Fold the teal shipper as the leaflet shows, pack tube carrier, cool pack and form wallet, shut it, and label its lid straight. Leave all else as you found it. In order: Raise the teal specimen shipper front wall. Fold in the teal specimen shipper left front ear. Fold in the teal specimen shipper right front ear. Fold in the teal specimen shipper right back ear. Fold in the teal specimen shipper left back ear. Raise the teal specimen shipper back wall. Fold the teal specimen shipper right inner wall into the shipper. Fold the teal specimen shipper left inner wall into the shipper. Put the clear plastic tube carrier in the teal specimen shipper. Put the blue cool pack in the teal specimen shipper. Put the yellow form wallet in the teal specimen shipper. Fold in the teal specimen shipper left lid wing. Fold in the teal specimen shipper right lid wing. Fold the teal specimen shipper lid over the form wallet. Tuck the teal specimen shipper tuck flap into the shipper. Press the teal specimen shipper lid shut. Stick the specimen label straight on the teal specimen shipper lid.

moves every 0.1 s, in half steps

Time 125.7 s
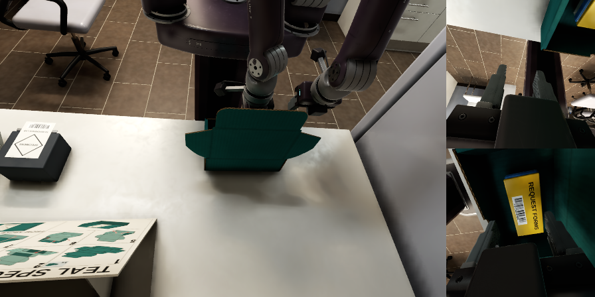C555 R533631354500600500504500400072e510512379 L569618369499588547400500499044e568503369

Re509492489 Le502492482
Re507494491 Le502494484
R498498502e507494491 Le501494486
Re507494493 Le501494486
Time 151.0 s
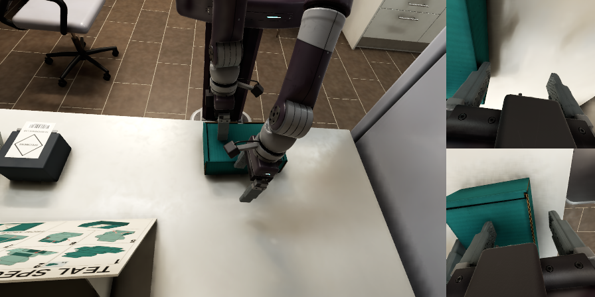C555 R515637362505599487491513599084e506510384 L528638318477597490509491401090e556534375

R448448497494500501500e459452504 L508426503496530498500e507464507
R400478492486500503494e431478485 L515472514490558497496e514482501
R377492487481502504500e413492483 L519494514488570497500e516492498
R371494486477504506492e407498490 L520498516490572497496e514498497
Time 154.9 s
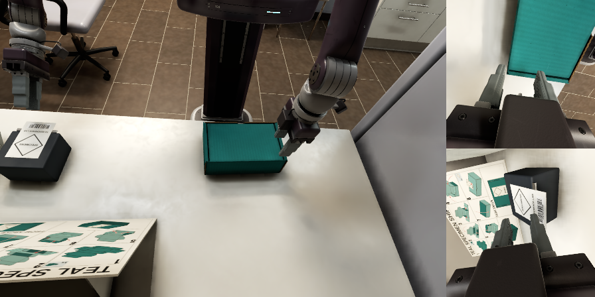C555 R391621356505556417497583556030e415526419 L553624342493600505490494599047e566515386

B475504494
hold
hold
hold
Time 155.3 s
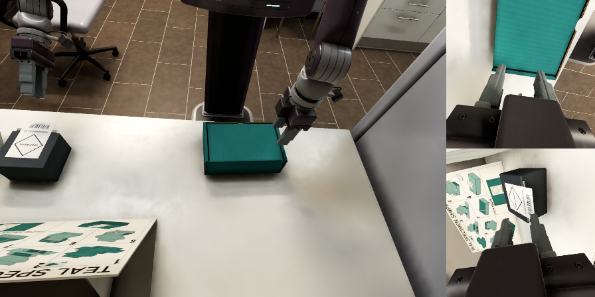C555 R391621362504556417497583556030e415527426 L553624347493600505491494599047e566516391

hold
hold
hold
hold
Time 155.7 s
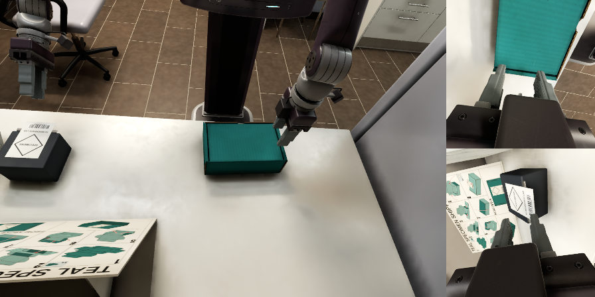C555 R390621363504556417497583556030e415526426 L553623347493600505491495599047e566515391

hold
hold
hold
R506522497478502500500
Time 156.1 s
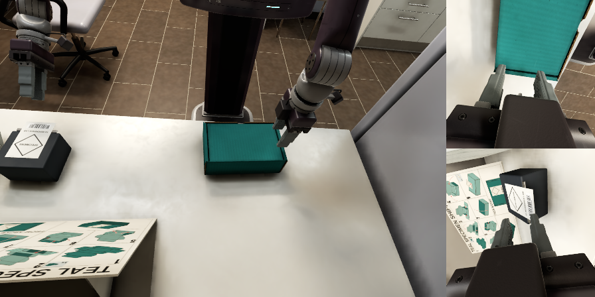C555 R390621362504554416497584554030e415526426 L553624347493600505491494599047e566515391

R509550489458504500500
R506558485450504499500
R506548481452504501500
R507532475462504500500
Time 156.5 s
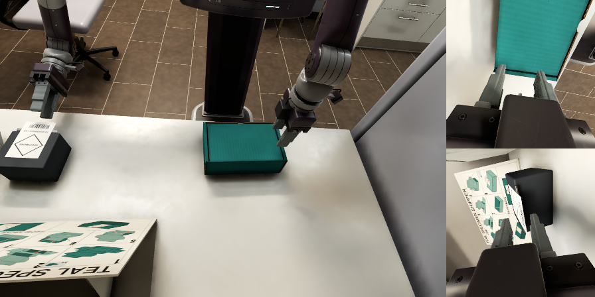C555 R392634357503523403499597523030e412553426 L553624347493600505491495599047e566515391

R507514469474502499496
R506504466486502501500
R503500470494502501496
R502498482
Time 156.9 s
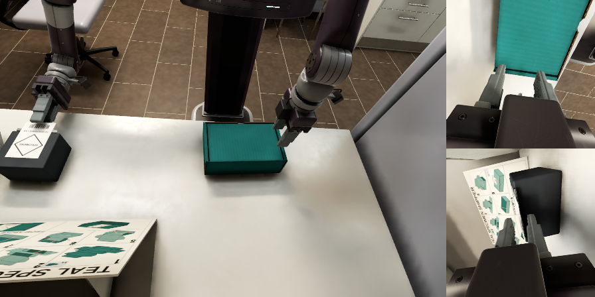C555 R393635350502514401500599514022e415564423 L553624347493600505491494599047e566515391

R500498496500500500478
hold
hold
hold
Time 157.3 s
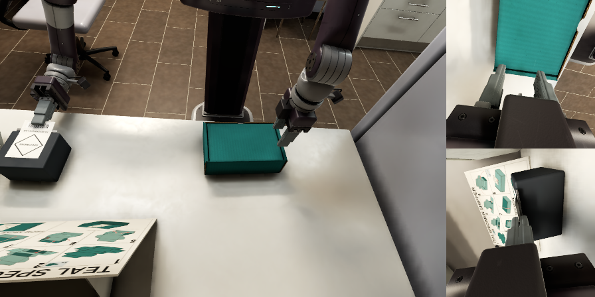C555 R393635350502513401500599513000e416564423 L553624347493600505491495599047e566515391

R502498504
R503478510
R502450518
R502418522
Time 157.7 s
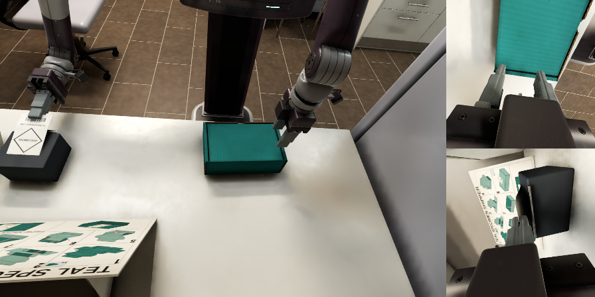C555 R393628352502514401500599514000e414558423 L553624347493600505491494599047e566515391

R512406519
R555436510 L502498502
R600478504 L500498502500502500500
R621496501 L500498502
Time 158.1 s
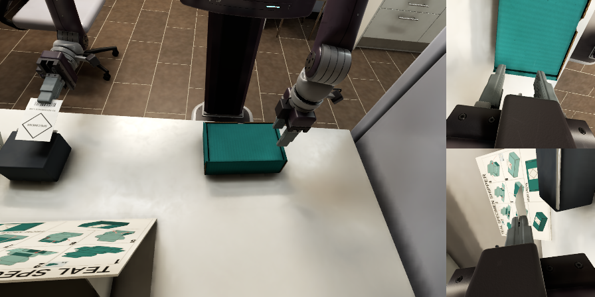C555 R404617354502514401500599514000e416542421 L553624347493600505491494599047e566515391

R625500501
R624500503500496500500
R624498505
R624498505498496500500
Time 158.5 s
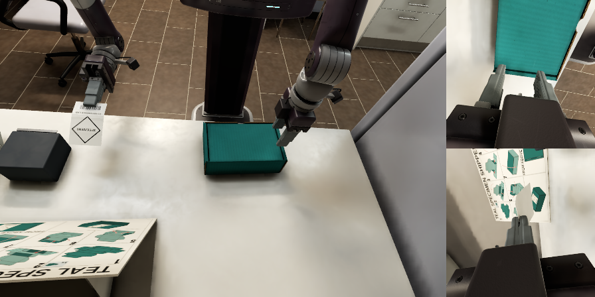C555 R430618355503515401500599515000e425540410 L553623347493600505492494600047e566515391

R624500503
R624500503
R622500503500496502500 L502498502
R624500503e618522430
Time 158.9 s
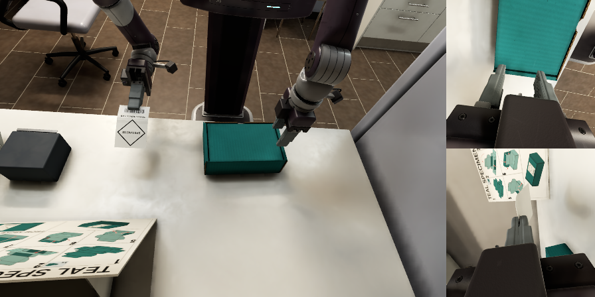C555 R461618355505514401499599514000e444544396 L553623347493600505492494599047e566515391

R624498503e640524432
R622498503498498500500e662518449
R622500503e677508480 Le500502500
R624500505498498500500e686498511
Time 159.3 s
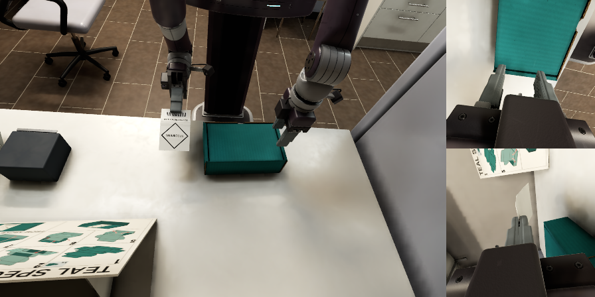C555 R484618355506514401499599514000e478547386 L553624347493600505492494599047e565515391

R624498505e681488537
R622498505500498500500e668484552
R622498505e651484556
R622500503500498500500e637486557
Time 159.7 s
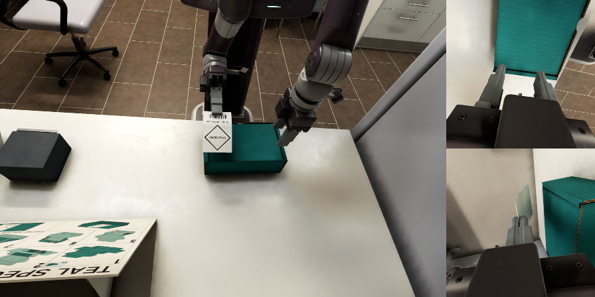C555 R511618356507514401499599513000e516545396 L553623347493600505492494599047e565515391

R612500504e611486556
R568498505e558490538 Le500504498
hold
R500498500
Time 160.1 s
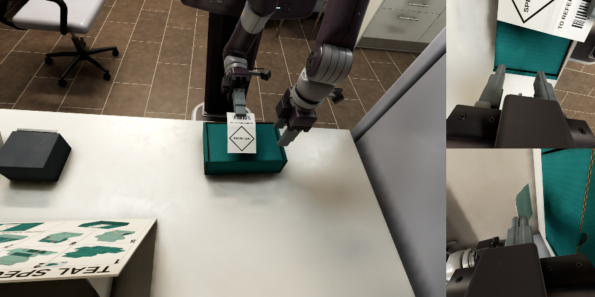C555 R527619357508514401499599514000e531543404 L553623347493600505492494600047e566515392

hold
hold
hold
R498498504
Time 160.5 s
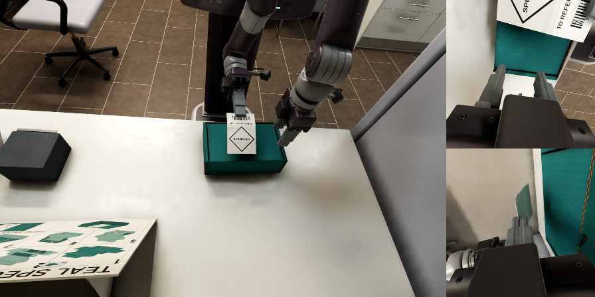C555 R527619357508514401499599514000e531543404 L553623347493600505492494599047e566515392

hold
hold
R498498500
hold
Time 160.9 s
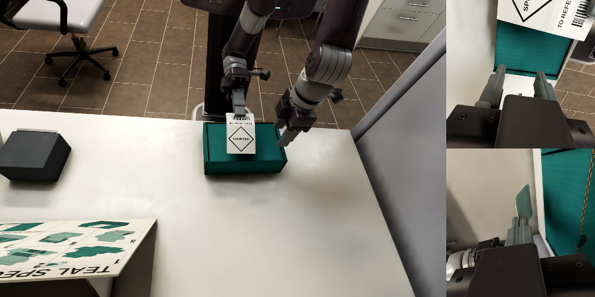C555 R527619356508514401499599514000e531543404 L553623347493600505492494599047e566515392

hold
R499520506 L448500499
R499542510 L398504495
R497544512 L378506495
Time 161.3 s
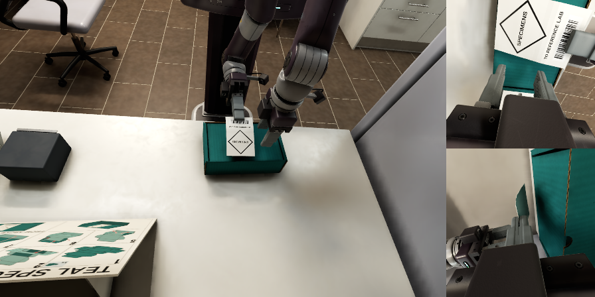C555 R527625358508513401499599513000e531548404 L539624346493600505492494599047e559518392

R497536512 L386504496
R499532512 L430502499
R501526510
R501514506 L498498502
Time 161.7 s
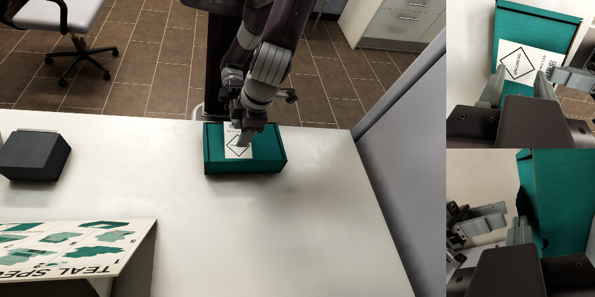C555 R526631359508513401499599513000e532556406 L527625345493600505492494599047e550523392

R502504504
R500500502
hold
hold
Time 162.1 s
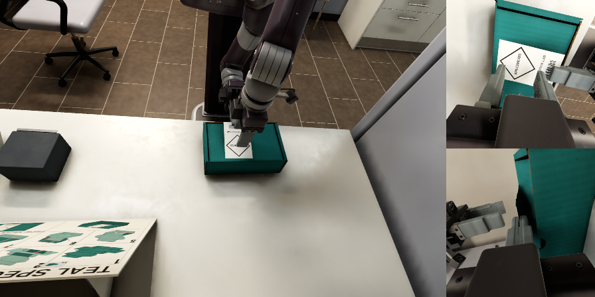C555 R526632359508514401499599514000e532557406 L527625345493600505492494600047e550523392

hold
R504498504500496500500 L504526502
R503498506 L506550505500498500500
R502498504500496500500 L504546502
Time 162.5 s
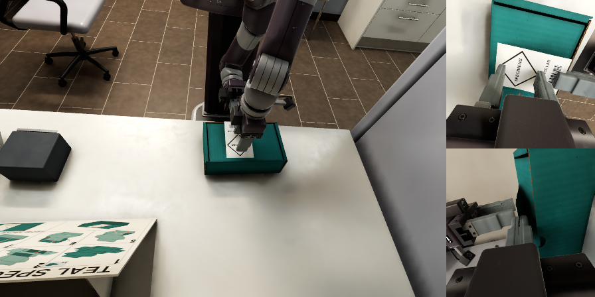C555 R527632360510514401499599514000e531557406 L527632346493600505491494599047e550527391

R502498502500498500500 L500528502
L500520502
R502494502498500500514 L500520502
L500518502
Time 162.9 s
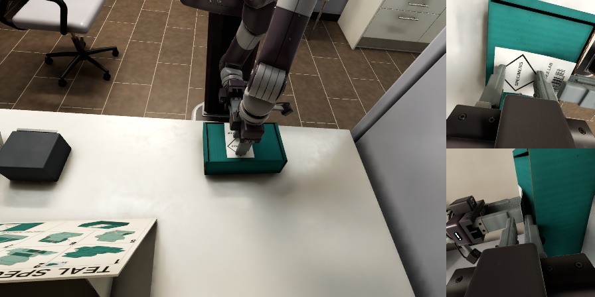C555 R527632360510515402498599514014e531556405 L527635346493600506491494599046e550531390

R500498504
L500510502
R497500506 L500510502500500502500
R496500522
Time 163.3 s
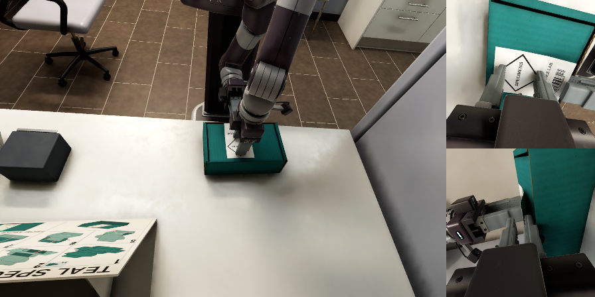C555 R527631361510514402498599514014e531557406 L527636346493600504491496599046e550530391

R490500539 L500508504
R467494529 L499498506
R441486508 L499488510
R422480496504500500500 L498488520
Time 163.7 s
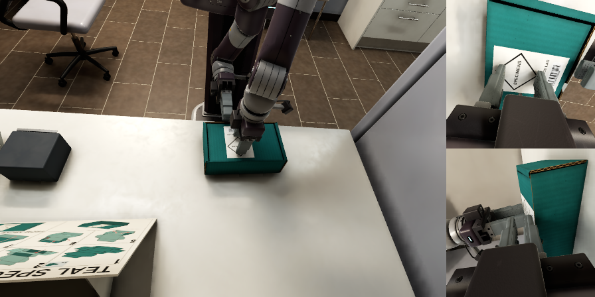C555 R520631366510514402498599514014e528558405 L527635346493600504491495599047e550529391

R414472491510500501508 L495496530
R413466489516500502500 L496508522
R413464487520500502514 L499514510
R411464485520502502500 L502510502
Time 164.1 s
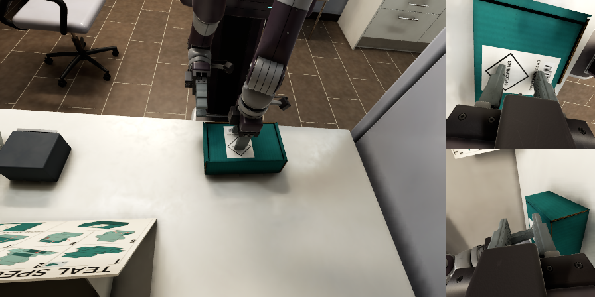C555 R498623362510528404497596528036e502546392 L527636350492600504491496599047e549527392

R417464485518500502514 L502506504
R449476491510500501500 L501496506
L501488510
R502498500500500500500 L502488522
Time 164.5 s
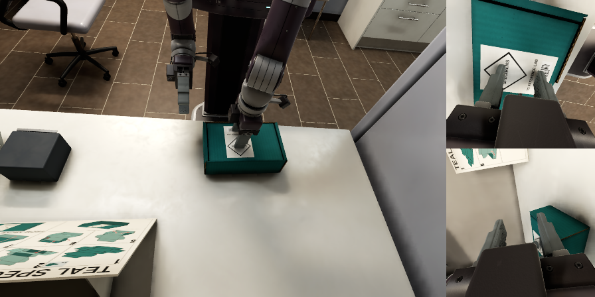C555 R489619361510534407496594534050e483535390 L527635351493600504491495599047e549526393

L501496532
L499508524
L499516510
R500498500 L500512502
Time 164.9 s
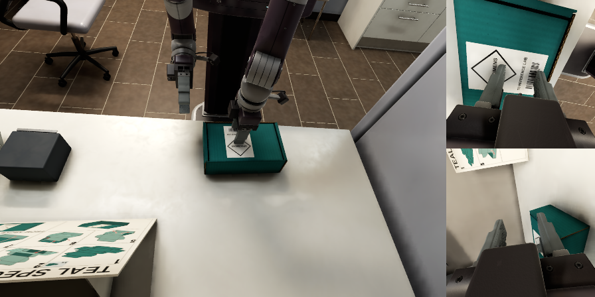C555 R489619361510534407496594534050e483535390 L527636355493600504491495599046e548524394

L500502500
L504466496
L515428494
L549422495
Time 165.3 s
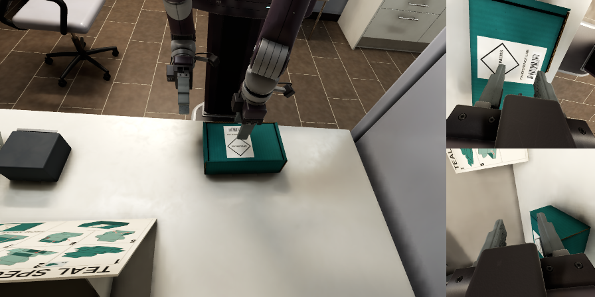C555 R489619360510534407496594534050e483535390 L529626354492600504491495599047e550519395

L587440499500500500508
L609458499
L617468500502500498516
L618470502
